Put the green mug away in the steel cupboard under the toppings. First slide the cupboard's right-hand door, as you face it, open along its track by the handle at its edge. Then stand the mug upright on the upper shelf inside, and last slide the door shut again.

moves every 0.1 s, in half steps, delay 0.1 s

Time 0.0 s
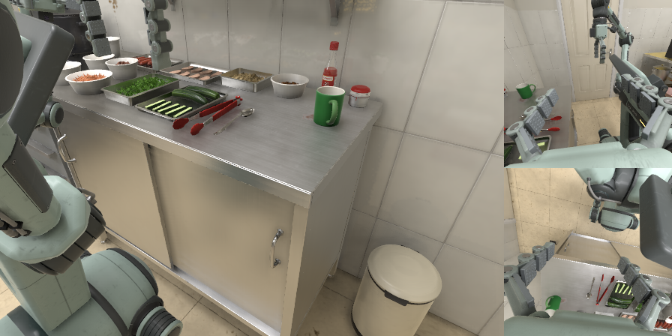C533 R453529356500600500417500556116e457508281 L398518426575507434436483425116e333597469

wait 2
R504502501502504501500
R511506505504508501500
R518510509505512504500
R525514513509518505500e503506490
R533516516511524505500e502510486
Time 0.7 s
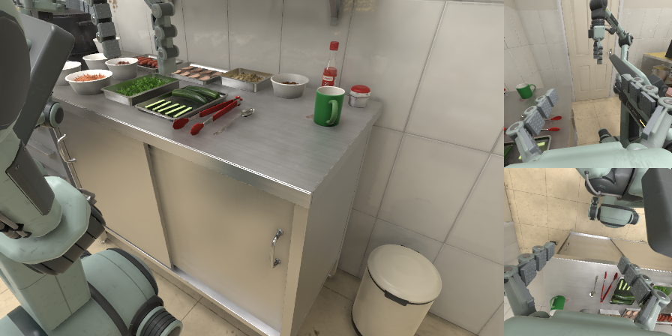C533 R456530358498600503421496562116e458509281 L398518426575507434436483425116e333597469

R541520518512528508500e504512485
R548526520516532509500e507516481
R557530520518536509500e510518480
R563534520518540511500e510520478
R571540522519544514500e512522479
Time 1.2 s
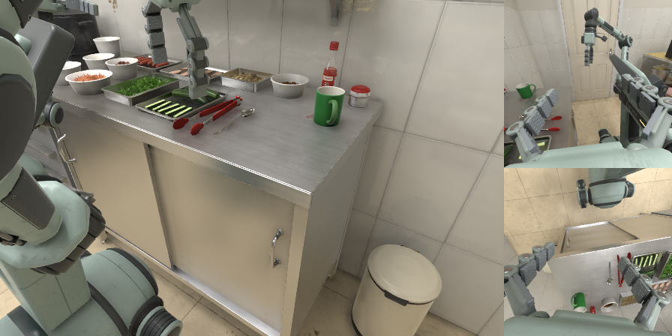C533 R469537363493598519444481581116e459512276 L398518426575507434436483425116e333597469

R578546520519548514500e511526476
R582552517518552516500e513528475
R585558516520554518500e514530473
R588566513522556519500e514534473
R589574509521556521500e514536473
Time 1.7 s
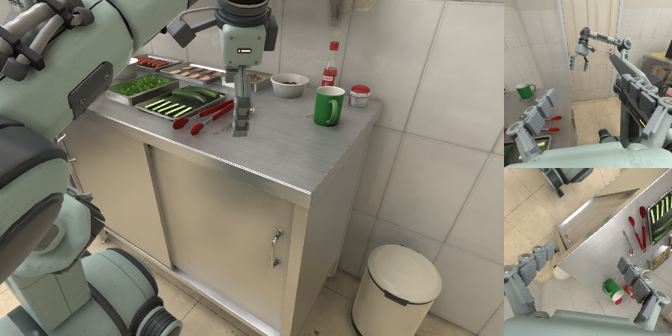C533 R492552368491591540492459591116e463520270 L398518426575507434436483425116e332597469

R588582506519556522500e515536475
R584590503518558524500e515538475
R579598502518558526500e515540475
R571604499519556528500e517542478
R561608499518556530500e516542480
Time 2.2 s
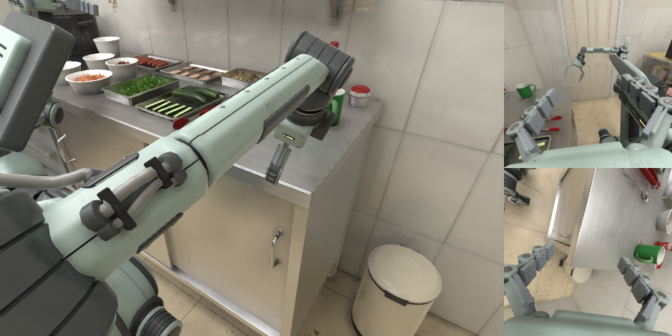C533 R514576370496580559549450571116e469530263 L398518426575507434436483425116e333597469

R551612496517554530500e516542482
R541614495515552529500e515542483
R528616497514550531500e516542486
R515614498514548531500e517540490
R509608492515546529500e512536489
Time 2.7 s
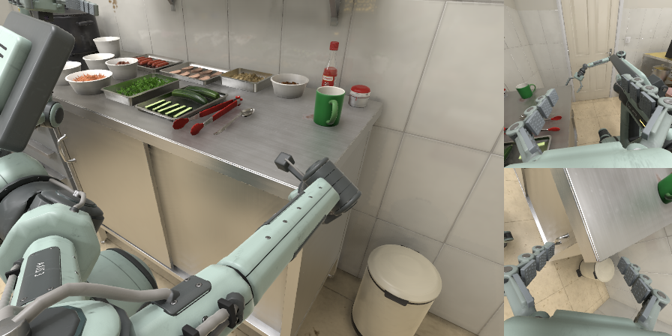C533 R526608369506570571588463529116e474543258 L398518426575507434436483425116e333597469

R507596477510544522500e498526485
R509578461507540512500e485518481
R507564454506538508500e477512479
R500554454509534507500e475512478
R495548459510530507500e476512481
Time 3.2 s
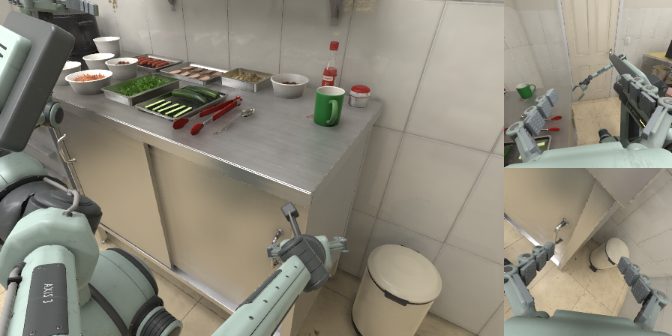C533 R528631361523565573597477489116e473551254 L398518426575507434436483425116e333597469

R490540464512528508500e476512483
R483534470512526508500e476512483
R481528478513524506500
R480524484515520506500
R479520486514516508500e482520484
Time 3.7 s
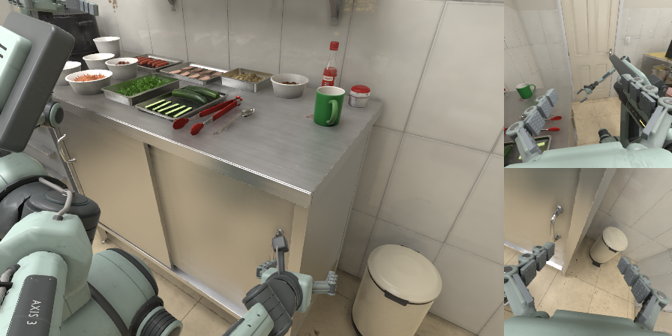C533 R523641352539556573591488461116e466556248 L398518426575507434436483425116e333597469

R480512488515514506500e483516487
R479510492513512506500e486510490
R481508495511510505500e488512492
R487506496509508505500e491508493
R490502499507506504500
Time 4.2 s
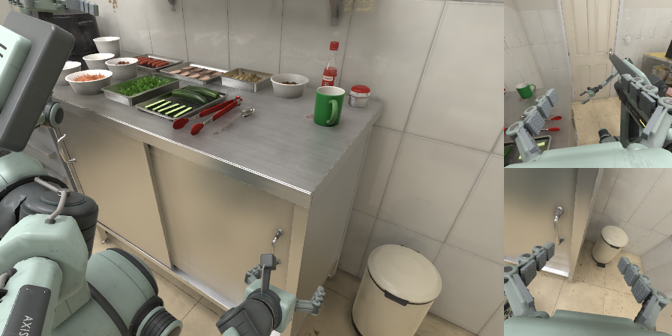C533 R519643350544550575587497451116e462559246 L398518426575507434436483425116e333597469

R492502500
R496502499502502501500
hold
hold
R489510516500498500460
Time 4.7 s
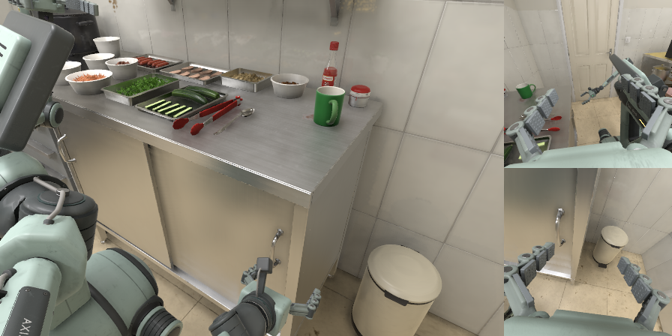C533 R517644350545548575586500449116e462559245 L398518426575507434436483425116e333597469

R478520533502496499460
R467532551502494499460
R460538561502494499500
R463540564502494499460
R471540565502494499460
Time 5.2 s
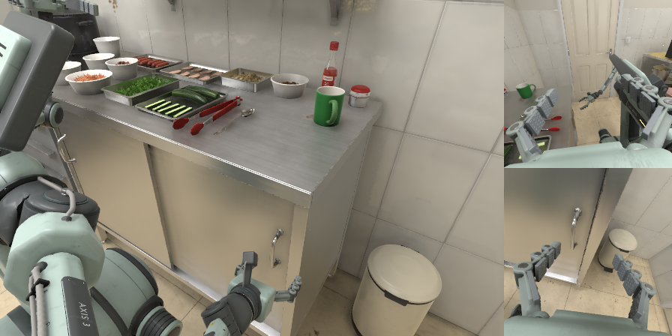C533 R509651362542546578588500452093e476562252 L398518426575507434436483425116e332597469

R487536559500496500460
R502530552500498500474
R513526549
R520526547
R520522539
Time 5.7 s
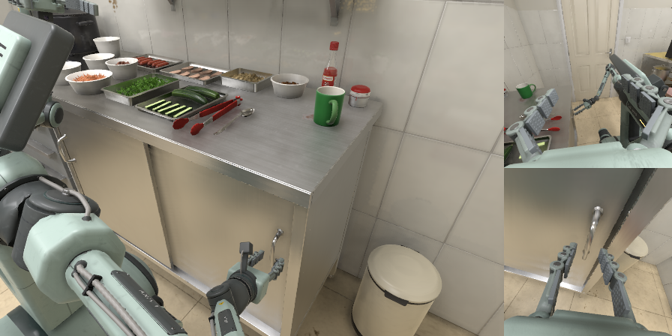C533 R509660377541545580589500455045e494574266 L398518426575507434436483425116e332597469

R517516530
R508508517
hold
hold
R501500498500500500460
R500500500500500500460
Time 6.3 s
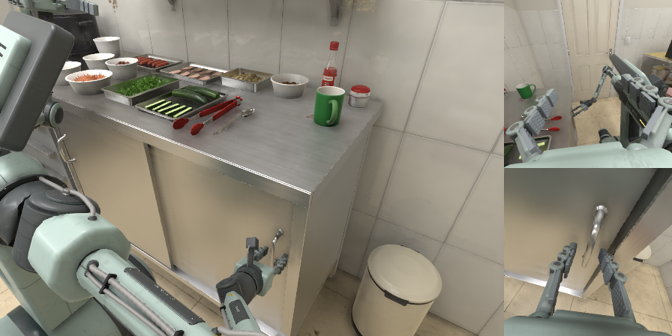C533 R511663383541545580589500455045e499579272 L398518426575507434436483425116e332597469

R500500500500500500460
hold
hold
R500500500500500500460
hold
hold
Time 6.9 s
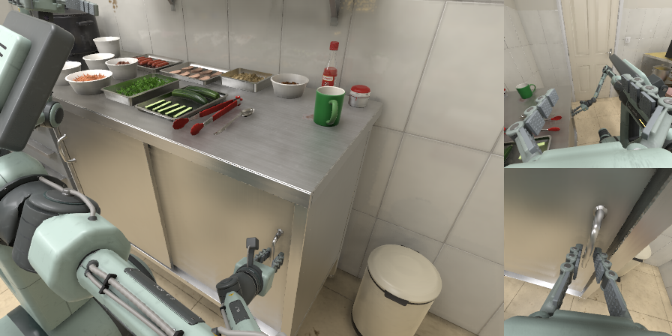C533 R511663383541545580589500455016e499579272 L398518426575507434436483425116e332597469

hold
hold
R501500498
R490500507500498500500
R472500519500496500500
R448500535500494500500
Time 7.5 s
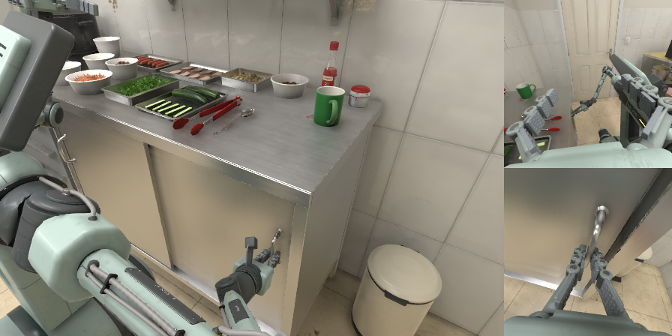C533 R510663384540545580589500455010e499579272 L398518425575507434436483425116e332597469

R434500544500490500500
R423500551500488500500
R418500554500488500500
R415500557500486500500
R415500557499486502500e527540566
